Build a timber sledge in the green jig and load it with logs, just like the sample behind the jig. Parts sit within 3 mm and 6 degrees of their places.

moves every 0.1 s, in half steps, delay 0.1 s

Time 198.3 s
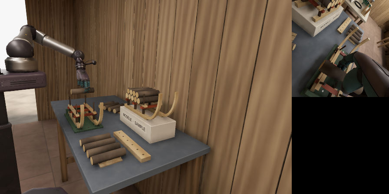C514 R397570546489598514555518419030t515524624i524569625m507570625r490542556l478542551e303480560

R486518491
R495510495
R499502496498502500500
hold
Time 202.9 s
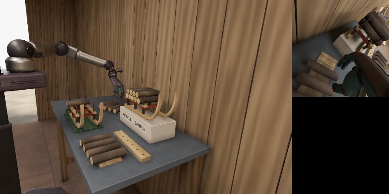C514 R454588583490599506578512438047t515515624i524577625m507578625r490540566l479539560e355506572

R537562523502490498500
R519550513502494498500
R507530503502496498500
hold
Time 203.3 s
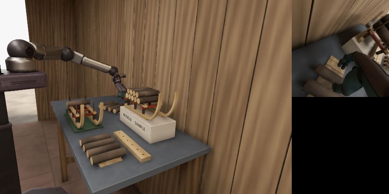C514 R460597587491599506581511442047t515515624i524577625m507578625r490540566l479539560e360513571

R500502498
hold
hold
R503516495t500501500
R503534495500502500500t501508499i500496499m499496499l500500499
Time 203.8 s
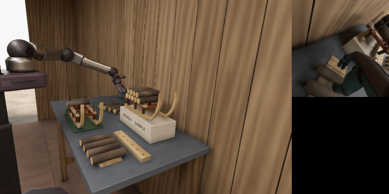C514 R460598587492599506581510442047t515516624i524577625m507578625r490540566l479539560e360514571

R504554497t500504500i500497500m500497500l501500500
R502562500t501510499i500495500m500495499r500500499l500500499
R502558498t500499500i500501500m500500501r500500501l500500501
R499546496i500501500
